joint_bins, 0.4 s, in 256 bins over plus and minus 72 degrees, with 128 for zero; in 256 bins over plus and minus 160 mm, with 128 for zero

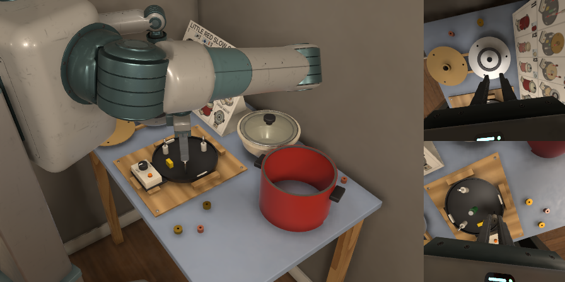R joints 73 18 -114 115 -118 72 -26, 417 -28 108, -1 0 -100, -76 -65 0, 17. L joints 52 35 -62 89 60 -93 114, 630 245 147, 0 0 -100, 93 -37 0, 29. Torso joints 884. Base. Camera -306 -674 961, 62 46 -64, 58 -81 -2

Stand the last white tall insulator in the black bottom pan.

127 128 128 127 127 127 128 0 128 128 128 128 128 128 128 59 128 128 128 128
